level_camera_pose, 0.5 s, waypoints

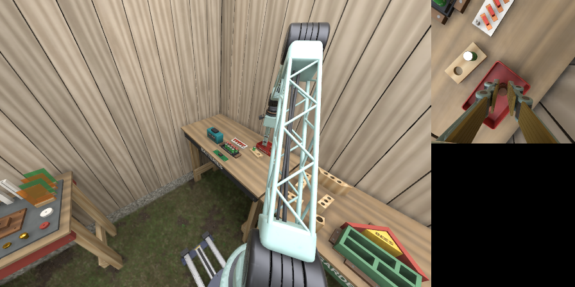R 395 680 920, 0 100 0, 44 0 90, 21. Base. Camera 740, 0 60 80, 100 0 0
R599670480500600500544500590021 B500500500

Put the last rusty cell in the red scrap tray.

R599672480500600500544500590036 B499500500
